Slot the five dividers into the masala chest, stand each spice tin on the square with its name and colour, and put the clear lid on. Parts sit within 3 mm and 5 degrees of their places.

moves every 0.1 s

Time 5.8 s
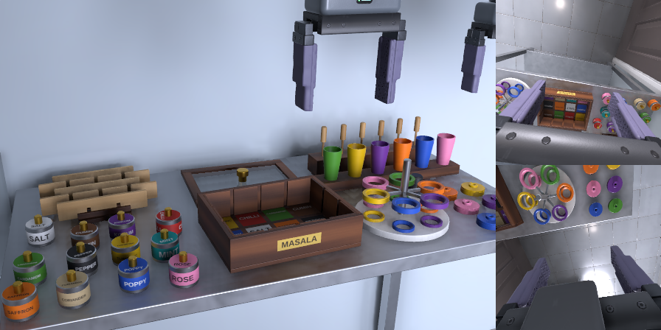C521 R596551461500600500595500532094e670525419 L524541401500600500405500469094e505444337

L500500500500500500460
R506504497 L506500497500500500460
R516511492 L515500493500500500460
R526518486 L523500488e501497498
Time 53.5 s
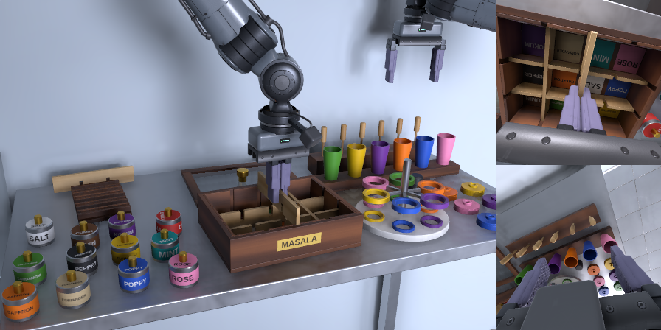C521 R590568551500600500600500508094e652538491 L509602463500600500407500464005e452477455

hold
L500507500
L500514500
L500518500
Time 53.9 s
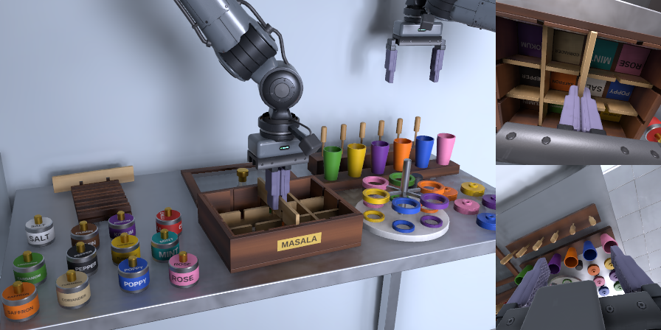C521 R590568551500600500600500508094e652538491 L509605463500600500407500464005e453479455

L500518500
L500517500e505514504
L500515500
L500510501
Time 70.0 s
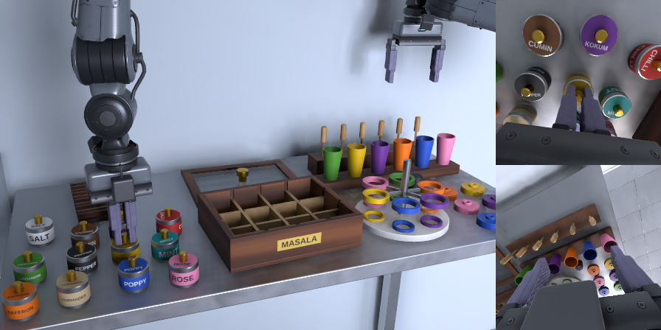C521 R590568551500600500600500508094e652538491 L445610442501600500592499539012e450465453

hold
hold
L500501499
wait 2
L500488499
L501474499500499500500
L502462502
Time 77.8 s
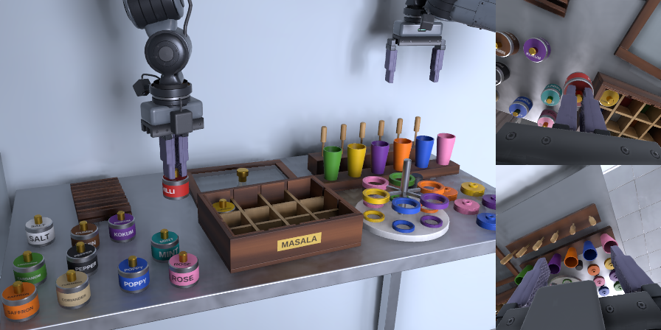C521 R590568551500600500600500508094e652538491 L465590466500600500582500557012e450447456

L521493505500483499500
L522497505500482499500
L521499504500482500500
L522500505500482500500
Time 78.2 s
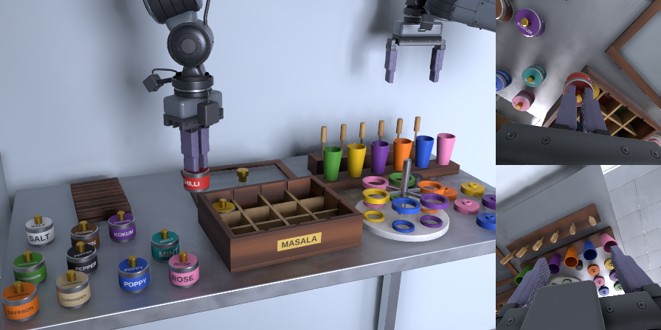C521 R590568551500600500600500508094e652538491 L474589468500600500564500577012e450448456

L522500505500482500500
L522500505500483500500
L523500505500483500500
L523499505500482500500
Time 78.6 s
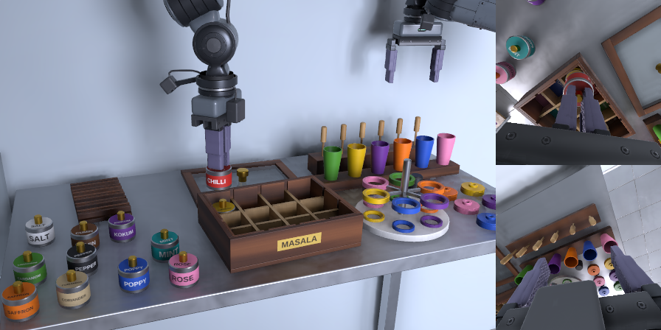C521 R590568550500600500600500508094e652538491 L484589471500600500541500591012e449452456

L522500505500482500500
L521500505500482500500
L519500504500482500500
L516502504500482499500
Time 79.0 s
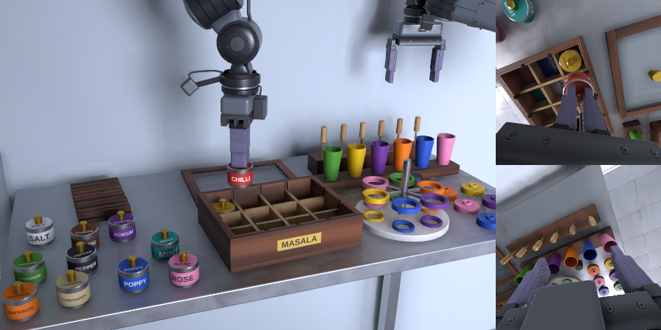C521 R590568551500600500600500508094e652538491 L493589473500600500518500598012e449457456

L513506503500483499500
L508509502500485500500
L504510501500488500500
L501506500500493500500
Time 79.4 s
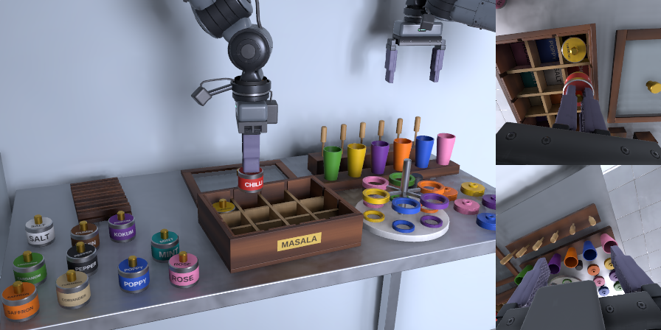C521 R590568551500600500600500508094e652538491 L497592474500600500491500600012e450463457

hold
hold
hold
hold
L500514500
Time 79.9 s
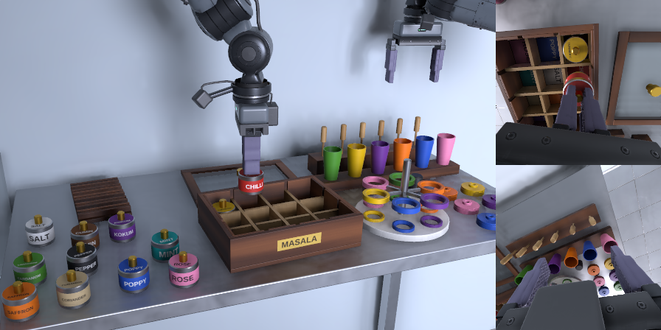C521 R590568551500600500600500508094e652538491 L497593474500600500489500599012e450463457

L499528500
L501531500
L500527499
L499519499
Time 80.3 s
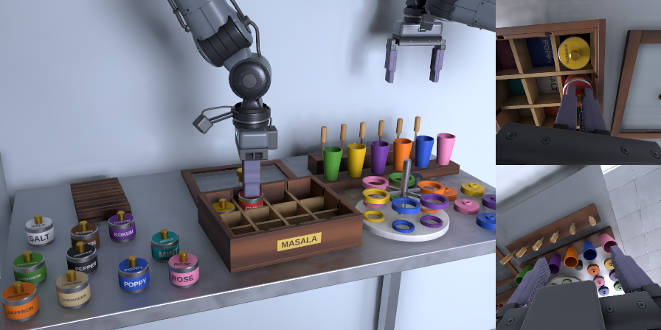C521 R590568551500600500600500508094e652538491 L497605474500600500489500599012e451474457

L500510500499500500510
L500504500499500500507
hold
L499502500
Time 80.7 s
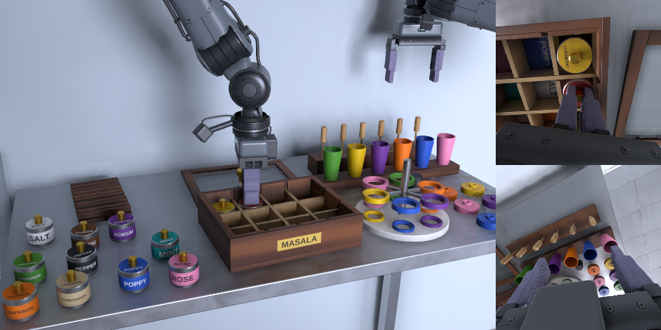C521 R590568551500600500600500508094e652538491 L497608474501600500489500599014e452477457

hold
L500500500
hold
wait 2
L500486500500502500513
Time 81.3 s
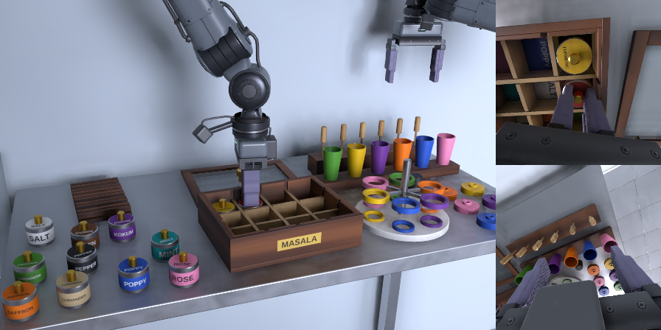C521 R590568550500600500600500508094e652538491 L497608474500600500489500599019e452477457

L497472498500505500500
L482471491500511501500
L468478483500516500500
L458488478500518500500
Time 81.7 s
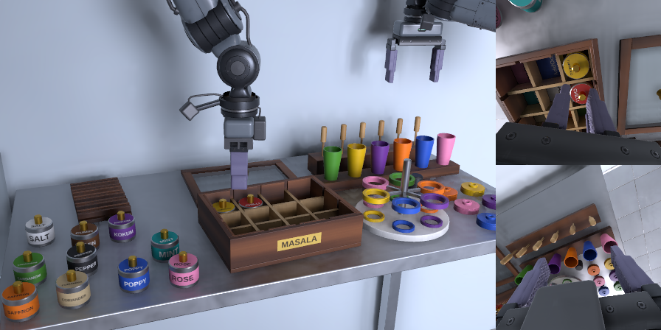C521 R590568551500600500600500508094e652538491 L490597470500600499505501600032e450463456

L454496476500519500500
L453500475500519499500
L452500475500519500500
L452500475501519500500e501489495
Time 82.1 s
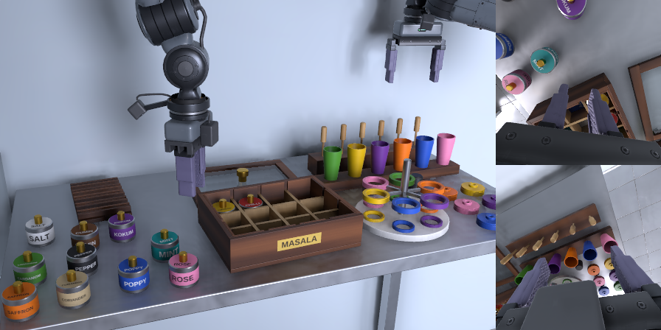C521 R590568550500600500600500508094e652538491 L469596459500600499533501594032e449453455

Re500499500 L453500475501519500500e501492496
L452499475500519500500
L452499474499519500500
L453501475500519500500
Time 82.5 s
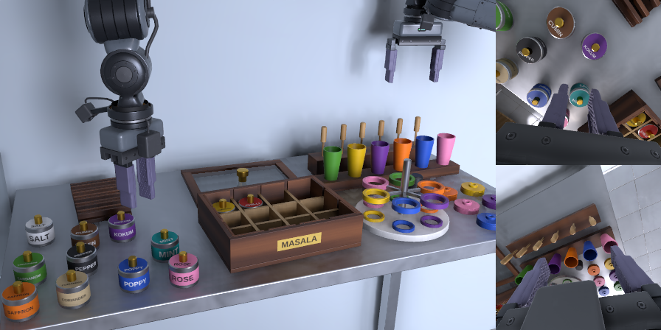C521 R590568551500600500600500508094e652538491 L448596447500600500559500580032e450451454

L453500474500519500500
L452500475500519500500
L453500475500519501500
L454500476500519501500
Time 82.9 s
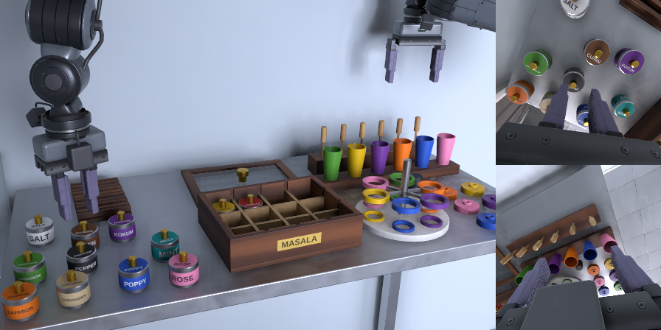C521 R590568551500600500600500508094e652538491 L430596437501600500578500562032e449455454

L457501477500519500500
L467505482500519500500
L478509488500517500500
L490507495500510501500
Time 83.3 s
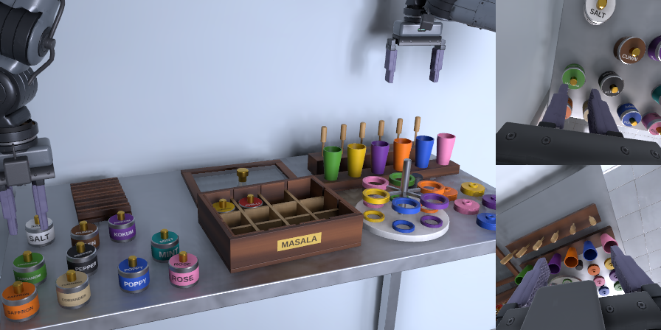C521 R590568550500600500600500508094e652538491 L412598428501600500594499534032e450465451

L497503499500504501500
hold
L500500500
L500502500500499500496
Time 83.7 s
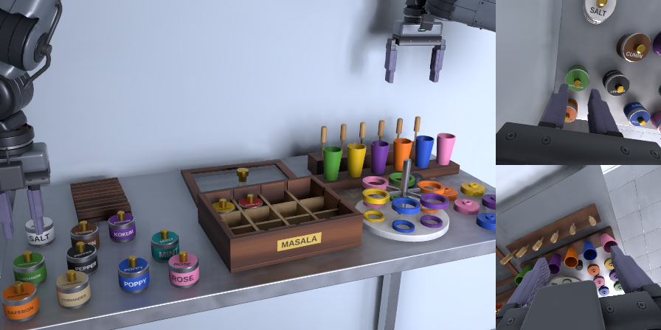C521 R590568550500600500600500508094e652538491 L412599427500600500595500531032e451466451

L499513500500499501500
L499524500
L500526500
L499521500
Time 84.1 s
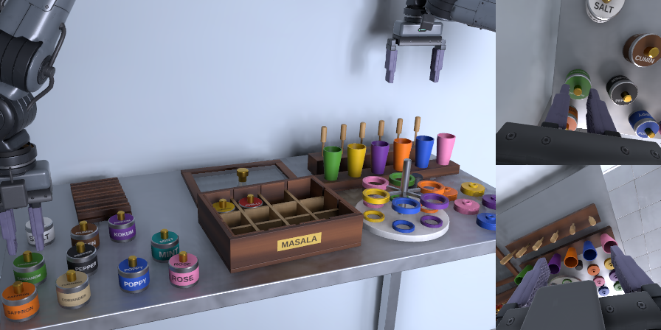C521 R590568550500600500600500508094e652538491 L411607427500600500595500532028e452475450

L499512500
hold
hold
L499499500500500500472
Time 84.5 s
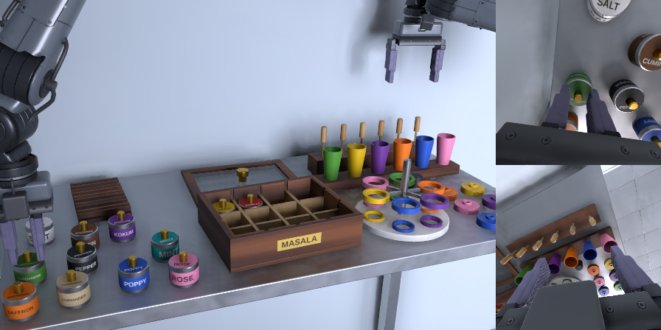C521 R590568551500600500600500508094e652538491 L411610427499600500595501532028e453479449

hold
hold
L500501499
hold
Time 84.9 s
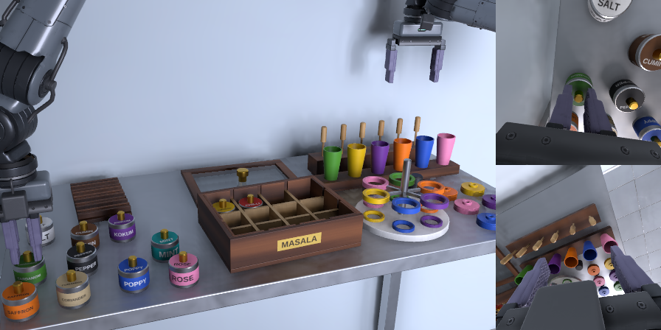C521 R590568551500600500600500508094e652538491 L411610427500600500595501532014e454479449

L500500500
hold
hold
L500486500
L501471501
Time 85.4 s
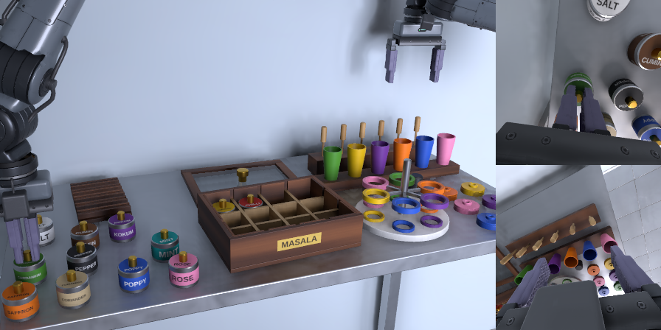C521 R590568550500600500600500508094e652538491 L411608427499600500595501532012e453476449

L503459503500499500500
L512456506
L526465513500499499500
L539479520500498499500
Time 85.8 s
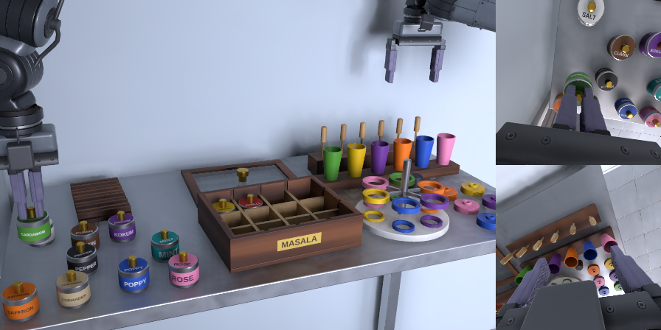C521 R590568550500600500600500508094e652538491 L417590430499600500594501533012e450455454

L547492524
L549498525
L549500524500499500500
L548501524
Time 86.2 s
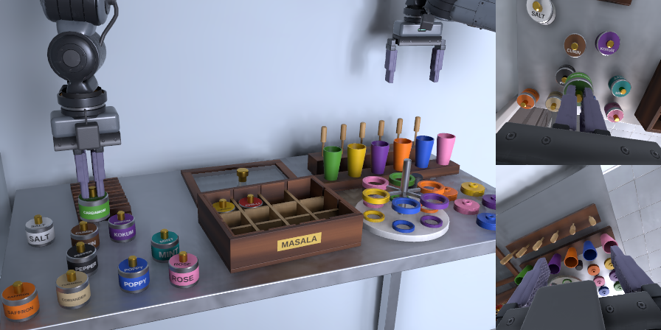C521 R590568551500600500600500508094e652538491 L438588441499600499594501535012e450445456

L548500524500499499500
L548500525500498499500
L548500525
L548500524
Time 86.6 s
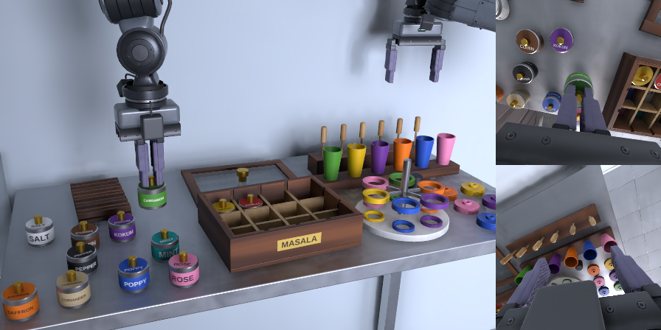C521 R590568551500600500600500508094e652538491 L459588452499600499593501536012e450443457

L548500524501499499500
L548500525
L548500524500499500500
L548500524500499500500
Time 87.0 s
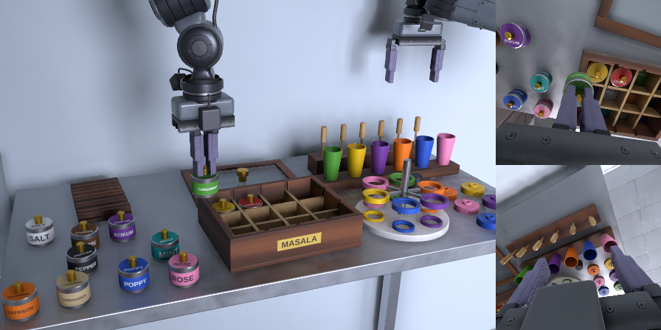C521 R590568551500600500600500508094e652538491 L480588463500600500593500538012e450448456

L548500525500499500500
L548500525500499499500
L547500524500499499500
L543502522500498500500
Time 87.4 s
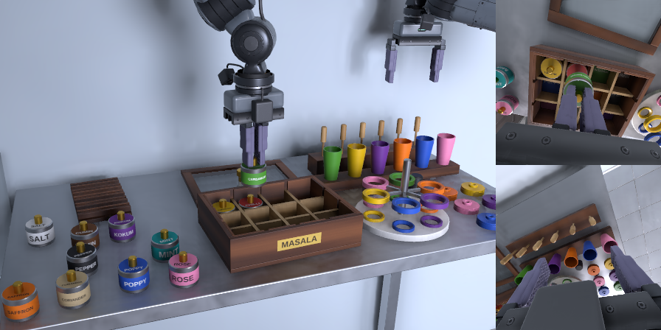C521 R590568551500600500600500508094e652538491 L501588474500600500592500539012e450462457

L531508515
L518513509
L507510504
hold
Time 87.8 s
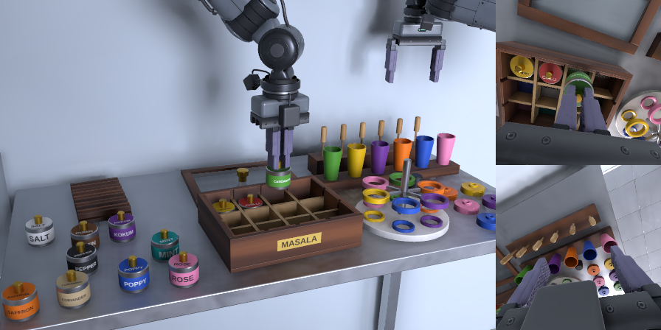C521 R590568551500600500600500508094e652538491 L510592479500600500592500540012e452475458

hold
hold
L500514499
L500528499e505519503
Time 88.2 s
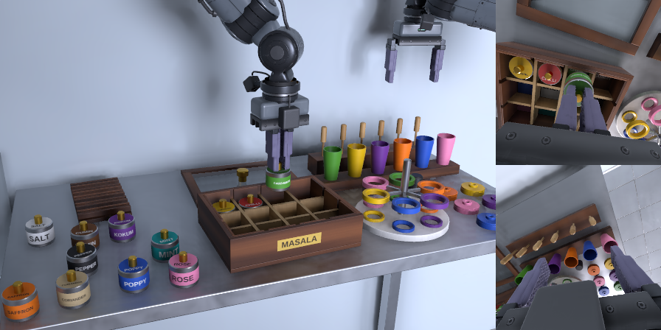C521 R590568551500600500600500508094e652538491 L510595479500600500592500540012e452477458

L500531499
L499527500
L499519498
L500510499500500500510
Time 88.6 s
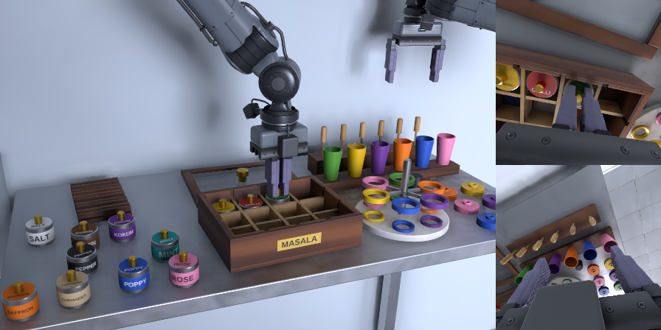C521 R590568550500600500600500508094e652538491 L510607479500600500592500540012e455485459

L500504501500500500507
hold
L500502501
hold
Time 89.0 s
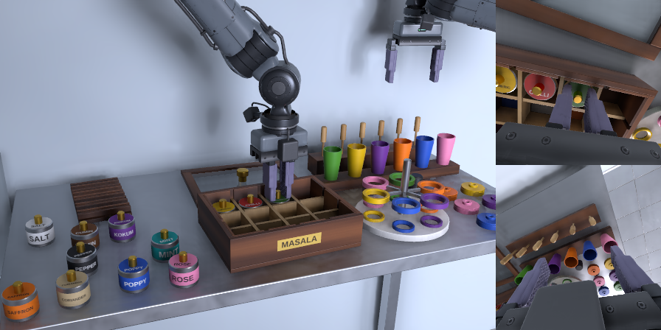C521 R590568551500600500600500508094e652538491 L510608479500600500592500540022e455486459

hold
hold
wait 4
L500487500500500500513
L497475499
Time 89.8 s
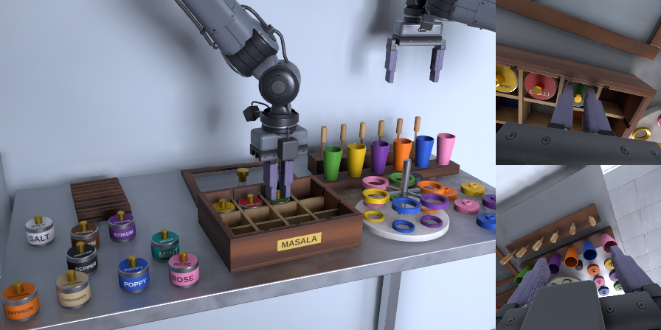C521 R590568550500600500600500508094e652538491 L510606479500600500592500540019e454484459

L485472496500499500500
L472476491
L460486487500499500500
L454495485500499500500
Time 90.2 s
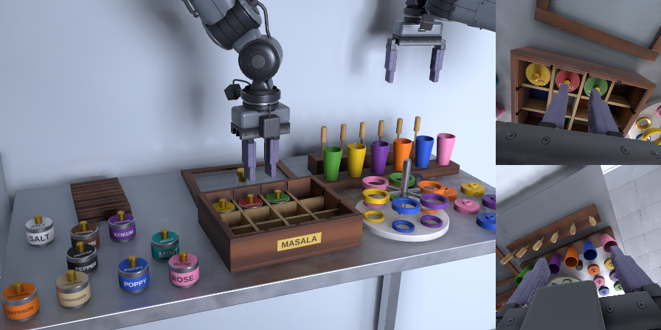C521 R590568551500600500600500508094e652538491 L502596476500600500591500541032e450468457

L452500485500498500500
L452500486
L452500485500499500500
L453500485500499500500
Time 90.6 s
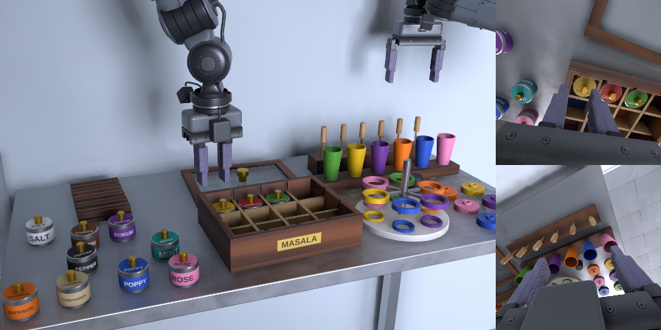C521 R590568551500600500600500508094e652538491 L481596469500600500590500543032e449456456

L452500485500499500500
L452500485500499500500
L452500485
L453500485500499500500
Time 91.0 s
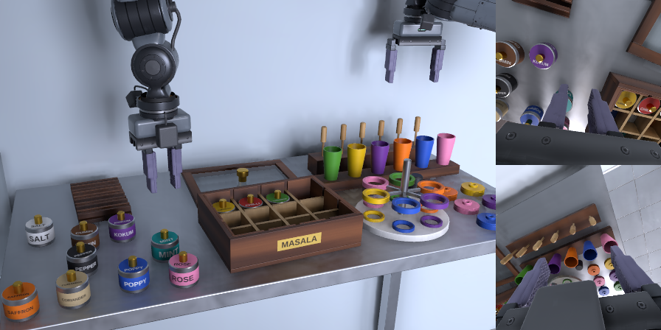C521 R590568550500600500600500508094e652538491 L457596462500600500590500544032e449451456

L452500485
L452500485500499501500
L454500486500498501500
L457501487
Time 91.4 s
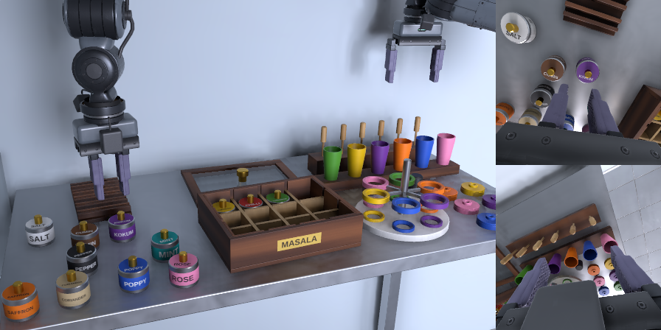C521 R590568550500600500600500508094e652538491 L436596455500600500589500546032e449451456

L467505490500499500500
L480509494500499500500
L491507497
hold
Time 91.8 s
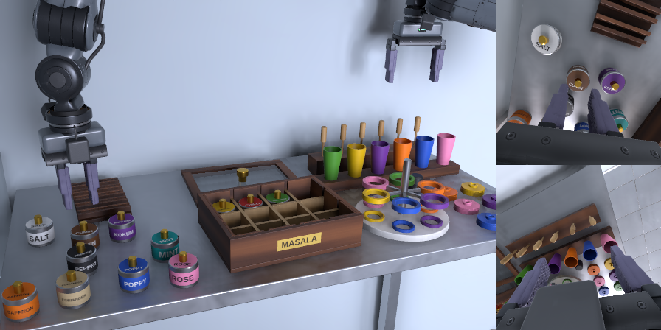C521 R590568550500600500600500508094e652538491 L426598452500600500588500547032e449456455

hold
hold
L500513500500500500496
L500526500
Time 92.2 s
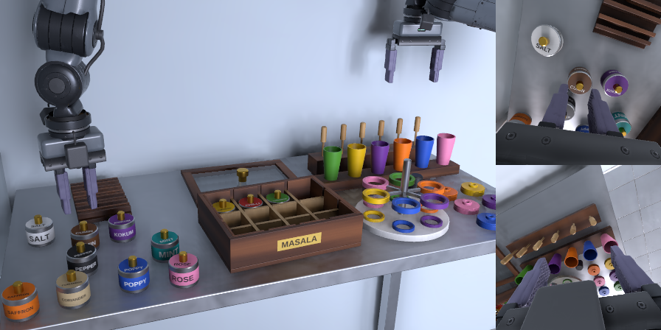C521 R590568551500600500600500508094e652538491 L425602452500600500588500548032e449458455

L502528500
L500521500
L499511500
hold
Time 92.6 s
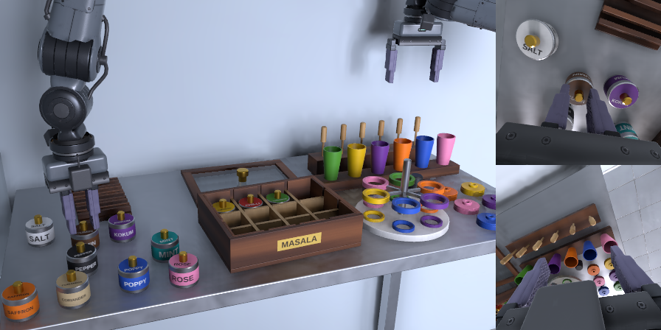C521 R590568551500600500600500508094e652538491 L426610452500600500588500547028e450468454

hold
L500500500500500500472
hold
hold
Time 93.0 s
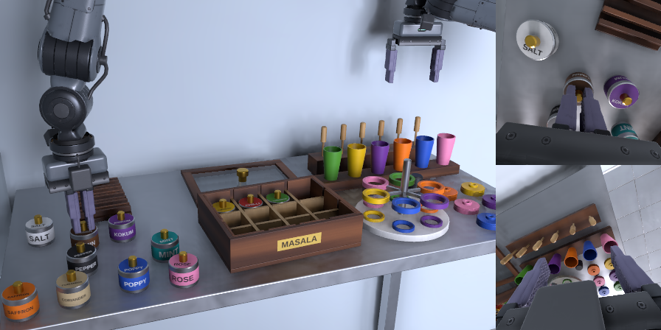C521 R590568551500600500600500508094e652538491 L426610452500600500588500547012e450468454

hold
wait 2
L500486500
L501470500500499500500
L504458502
